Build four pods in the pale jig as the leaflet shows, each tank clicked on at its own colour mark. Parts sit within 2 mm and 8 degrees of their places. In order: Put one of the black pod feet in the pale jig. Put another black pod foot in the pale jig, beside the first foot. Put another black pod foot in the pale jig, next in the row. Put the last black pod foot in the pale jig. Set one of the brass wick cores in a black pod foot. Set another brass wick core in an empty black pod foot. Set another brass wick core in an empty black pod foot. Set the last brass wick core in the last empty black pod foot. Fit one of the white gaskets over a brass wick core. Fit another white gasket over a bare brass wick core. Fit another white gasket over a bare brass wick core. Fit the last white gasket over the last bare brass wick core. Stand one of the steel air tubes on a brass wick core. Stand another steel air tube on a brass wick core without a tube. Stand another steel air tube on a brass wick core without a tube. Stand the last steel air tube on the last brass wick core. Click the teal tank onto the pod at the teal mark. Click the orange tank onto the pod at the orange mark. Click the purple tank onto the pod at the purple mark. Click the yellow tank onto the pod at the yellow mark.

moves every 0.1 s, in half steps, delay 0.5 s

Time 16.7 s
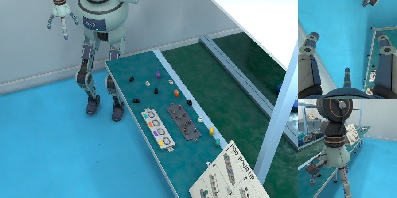C544 R396778667500600500597500475142t500418647i571541647m429541647e417662733

hold
B501498502
B502494507
B505488514
B508483522
B510477528
B512473533
B514469538
B515467541
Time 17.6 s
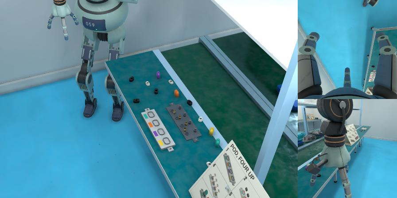C544 R396778667500600500597500477142t500418647i571541647m429541647e416662733

B516465543
B516465543
B516466542
B516467541
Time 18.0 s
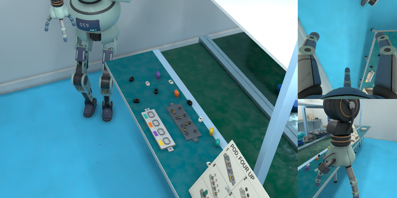C544 R393778662500600500599500485142t500418647i571541647m429541647e409662730

B514470538
B512473534
B510476529
B508482522
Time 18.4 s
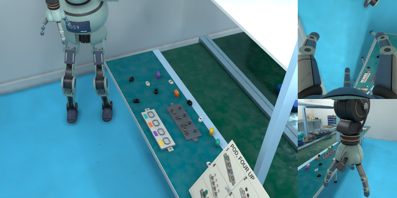C544 R391778655500600500600500498142t500418647i571541647m429541647e397662725

B506487516
B503493509
B502497505
B505496508
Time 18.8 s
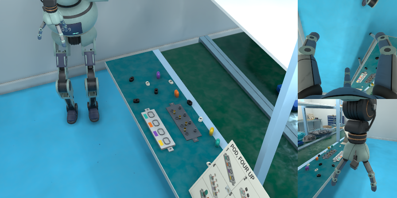C544 R389778649500600500600500509142t500418647i571541647m429541647e388662719

B511491516
B518485525
B525479534
B530476542
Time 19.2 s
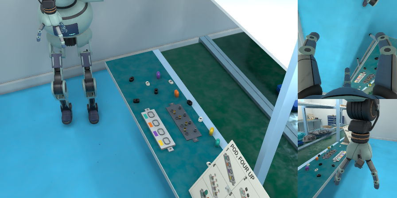C544 R389779646500600500599500513142t500418647i571541647m429541647e383662716

B535473549
B539470554
B542468557
B544467560
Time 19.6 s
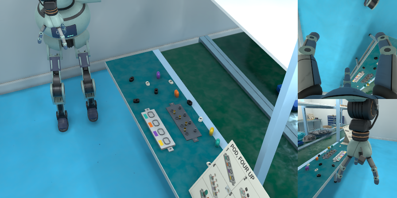C544 R391778641500600500598500519142t500418647i571541647m429541647e382662711

B545466563
B545466563
B543467561
B541468558
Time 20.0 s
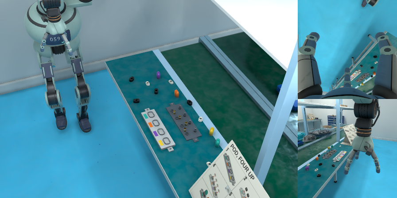C544 R398778626500600500594500534142t500418647i571541647m429541647e379662695

B538471553
B534474547
B529477540
B523482533
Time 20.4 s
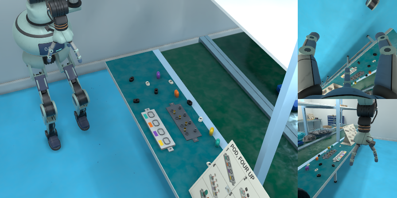C544 R409778610500600500586500551142t500418647i571541647m429541647e377662674

B517486525
B510491515
hold
B501498503
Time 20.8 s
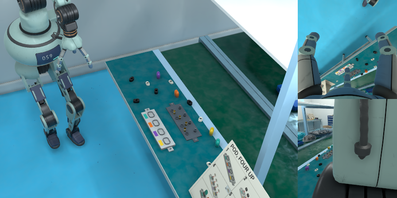C544 R421779598500600500577500563142t500418647i571541647m429541647e380662656

B503497505
B506494509
B509490513
B511487518
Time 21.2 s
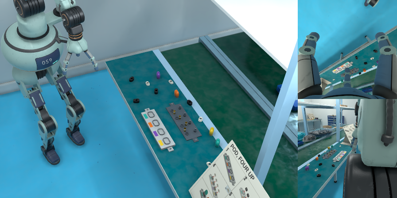C544 R426779594500600500573500568142t500418647i571541647m429541647e382662647

B513485522
B515483525
B518480528
B520478532
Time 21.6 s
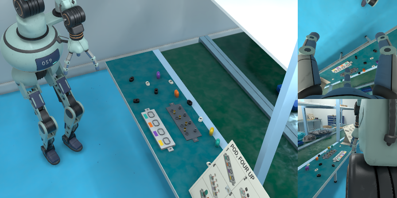C544 R427778593500600500572500569142t500418647i571541647m429541647e382662646

B521476535
B523474538
B525472541
B527471543
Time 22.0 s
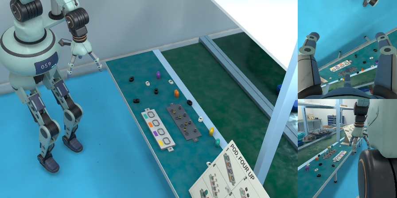C544 R432778589500600500567500574142t500418647i571541647m429541647e383662639

B529469546
B530468548
B532466551
B533465552
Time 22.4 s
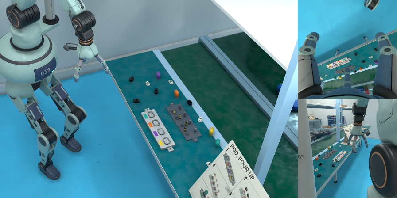C544 R439778583500600500559500581142t500418647i571541647m429541647e385662628

B533464552
B534463554
B535463556
B536462557
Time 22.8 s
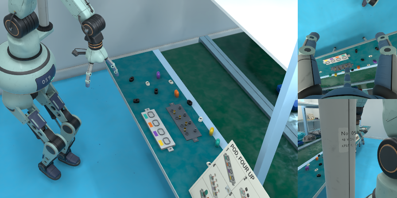C544 R450778576500600500546500589142t500418647i571541647m429541647e390662614

B536462558
B536462556
B536462557
B536462557
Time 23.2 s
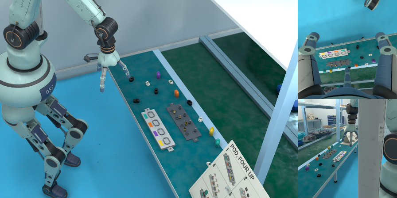C544 R464778570500600500532500595142t500418647i571541647m429541647e399662598

B535463556
B534463555
B534463554
B533464552
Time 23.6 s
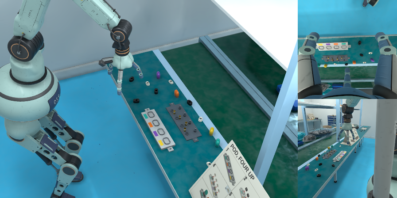C544 R479778567500600500515500599142t500418647i571541647m429541647e410662583

B532466551
B530468549
B529469546
B527470543
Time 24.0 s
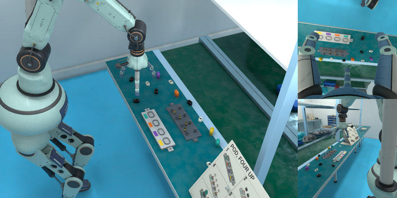C544 R495778566500600500498500600142t500418647i571541647m429541647e424662570

B526471542
B523474538
B521477534
B520479532
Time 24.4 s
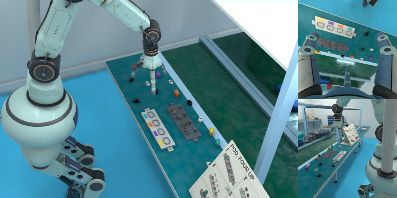C544 R509778568500600500483500599142t500418647i571541647m429541647e438662561

B518480529
B515483525
B512486521
B510488517
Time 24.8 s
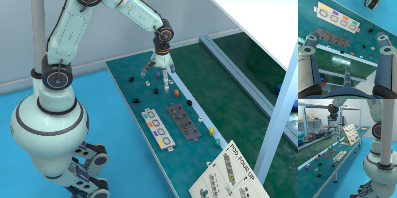C544 R520779570500600500471500596142t500418647i571541647m429541647e451662555

B508490513
B506493510
B504496506
hold
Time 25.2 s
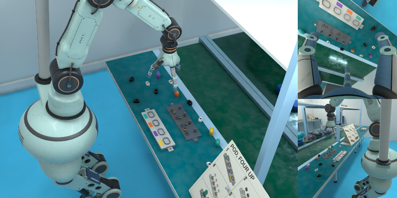C544 R527779573500600500463500593142t500418647i571541647m429541647e460662552

hold
hold
hold
hold
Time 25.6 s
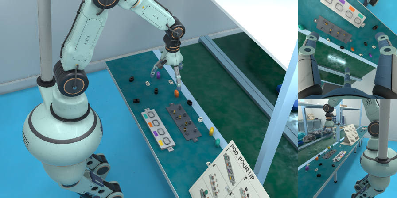C544 R530778574500600500460500592142t500418647i571541647m429541647e465662551

hold
hold
hold
hold
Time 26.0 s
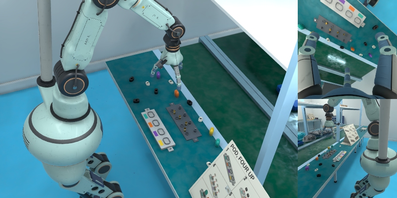C544 R530778575500600500460500592142t500418647i571541647m429541647e465662551

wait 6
R499500502t500502500i498499500m502499500
R496500505t500512500i490494500m510494500
R491500511500502500500i490494500m510494500
R487500520500504500500t500510499i491495499m509495499
R478500531500506500500t500507499i491495499m509495499
R472500539500508500500t500505500i490495500m510495500
R467500545500508500500t500505500i489494500m511494500
R466500550500508500500t500506500i489494500m511494500
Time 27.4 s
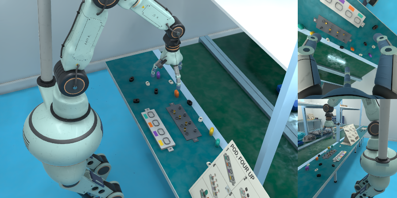C544 R529778575500600500460500592132t500426647i564537647m436537647e465662551

R465500551502510501500t500508500i490494500m510494500
R462500552502510501500t500509500i490494498m510494498
R463500550502510501500t500509500i490494494m510494494
R465500551502510501500t500509500i490494491m510494491
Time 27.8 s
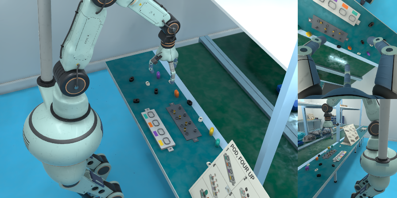C544 R524778582500600499465501594108t500435646i552530647m448530647e463662552

R465502551500510500500t500508500i489493488m511493488
R463506550500508500500t500512495i490494492m510494492
R463518550502508501500t500512491i495497496m505497496
R466530550502510501500t500512489i497499499m503499499
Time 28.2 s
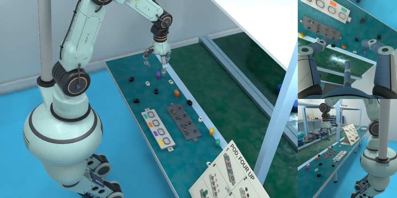C544 R516778594500600499471501596081t500445646i539523645m461523645e460661554

R465546551502510501500t500512491i497498499m503498499
R465560551502510501500t500509495
R463572550500510500500t500503501i496498498m504498498
R465578551500508500500t500503500i487493493m513493493
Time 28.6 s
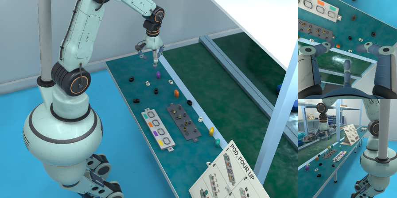C544 R509779605501600499478501598051t500459644i526515633m474515633e459662558

R465584551503508500500t500497499i500500501m500500501
R465588551503510500500t500502498
R463588550502510501500
R463588550502510501500i503502501m497502501
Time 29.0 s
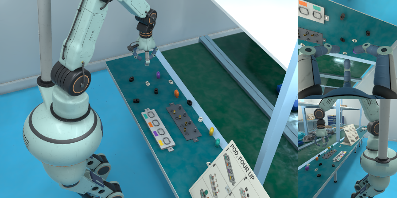C544 R501790616500600499486501599037t500472633i523513632m477513632e462665566

R467584548501508498500
R471574543501508498500
R477564533502506501500
R483556525502504501500
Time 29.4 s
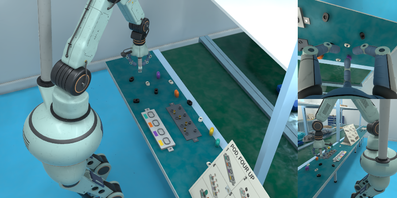C544 R493809627500600499493501600034t500473633i521512632m479512632e467674580

R489540514
R495524506
R499510502
R500504500
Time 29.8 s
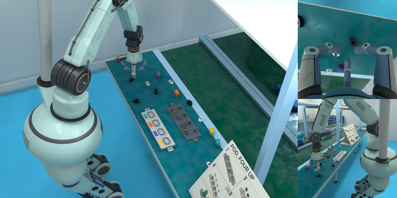C544 R486826637500600499499501600036t500474633i522513633m478513633e469687595

hold
hold
R501500498500504500500
R500502497500506500500
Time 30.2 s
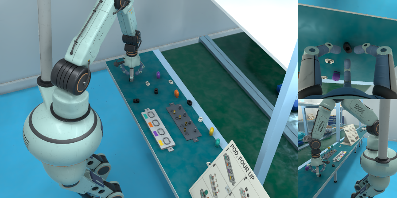C544 R484834639500600499500501600036t500474633i522513633m478513633e470694601

R500506497500506500500
R500512497500504500500
R500514497
R500516500500502500500
R500514500
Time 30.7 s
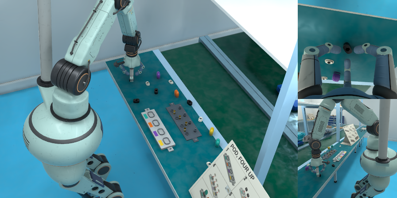C544 R484834639500600500501500600036t500474633i522513633m478513633e470694601

R500510500
hold
R500502500
hold
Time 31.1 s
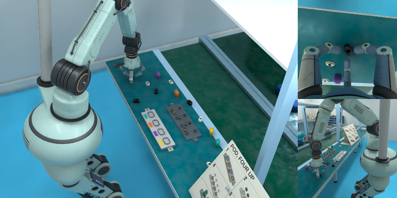C544 R484836639500600500504500600036t500474633i522513633m478513633e471696602

hold
Rt500506500i496497500m504497500
hold
Ri495497500m505497500
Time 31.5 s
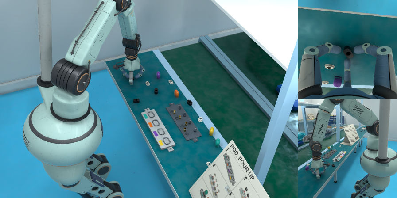C544 R484839639500600500505500600036t500474633i522513633m478513633e471697603

Rt500503500i495497500m505497500
Ri495498500m505497500
Rt500503500i499500500m501500500
Rt500500499i497499498m503499498
Ri496498497
hold
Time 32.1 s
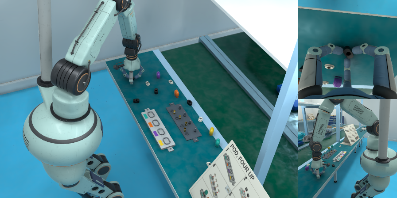C544 R484839639500600500505500600026t500480633i519511633m481511633e471697603

Ri497498498
Rt500501499
hold
hold
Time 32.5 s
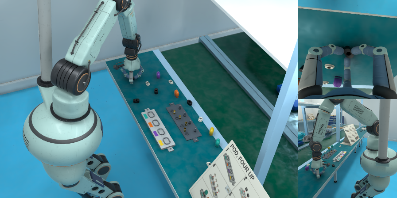C544 R484839639500600500505500600022t500481633i517510633m483509633e471697603

R500492500i497499499
R500482500
R502468494
R506458487m503499498
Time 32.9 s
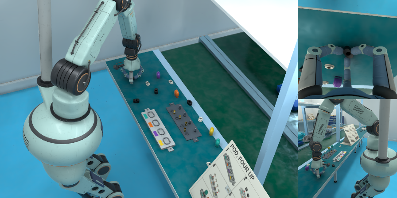C544 R484839639500600500505500600022t500480632i517509633m483509633e471697603

R509446472500500500500
R515440458
R520436442i497499498
R526436429
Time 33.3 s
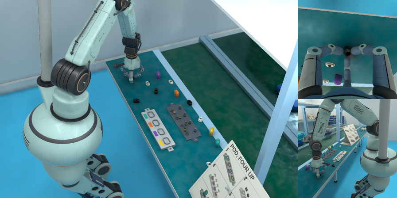C544 R484836639500600500505500600022t500480632i517509633m483509633e471696602

R528440423
R529444421
R528456423
R528468423
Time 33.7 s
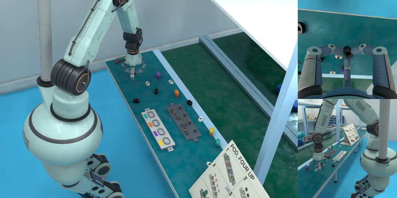C544 R487824631500600500505500600022t500480632i517509633m484509632e470687594

R527482424m502499499
R525494433
R519506446
R515512461
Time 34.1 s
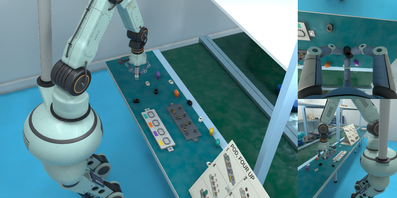C544 R493811615500600501505499600022t500480632i517509632m484509632e469675579

R509512476
R504508488
R501504496
hold
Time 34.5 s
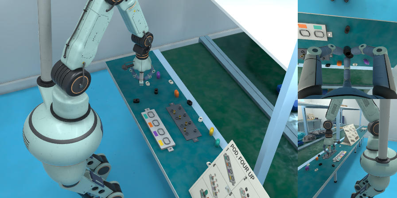C544 R498808599500600501505499600022t500480632i517509632m483509632e469669569

hold
hold
B497496497
B492489492
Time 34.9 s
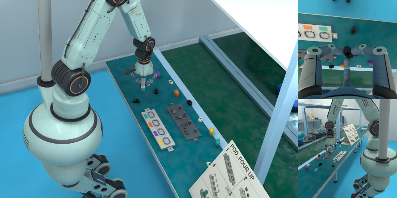C544 R500810595500600500505500600022t500480632i517509632m483509632e471670567

B489485489
B492488492
hold
hold
hold
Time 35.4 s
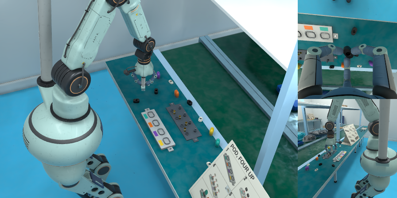C544 R500811594500600500506500600022t500480632i517509632m483509632e471670567

R500500500
hold
hold
hold
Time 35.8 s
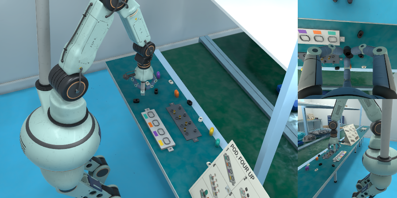C544 R500810586500600500507500600022t500480632i517509632m483509632e470670560

R500500500500498500500i497498499
R501500498500496500500
R504500495500490500500
R506500489500484500500
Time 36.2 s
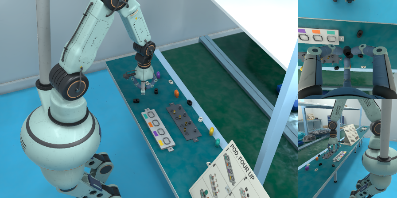C544 R500810587500600500507500600022t500480632i517509632m483509632e471670561

R510500485500474500500i497499498
R511500483500468500500
R512500481500464500500
R512500481500464500500
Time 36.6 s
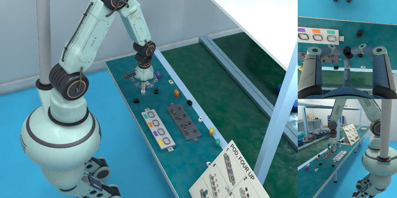C544 R500810587500600500505500600022t500480632i517509633m483509632e471670561

R512504481500464500500
R512508481498464499500
R513518480498462499500
R512530481500462500500
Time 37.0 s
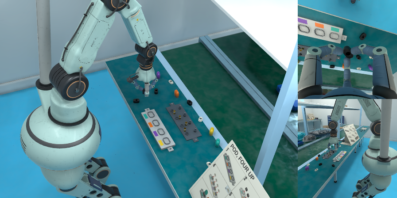C544 R502810584500600500485500599022t500480632i517509632m483509632e471670559

R514540483500464500500
R515546481501464498500
R513550480501464498500
R510550480498466499500
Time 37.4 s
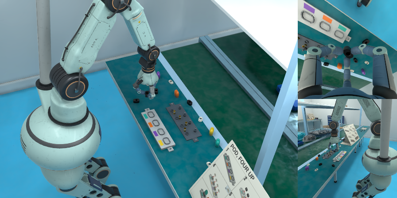C544 R505812580500600500458500591022t500480632i517509632m483509632e473670558

R508548486498472499500
R507542491500480500500
R505530494500488500500
R502518497501494498500
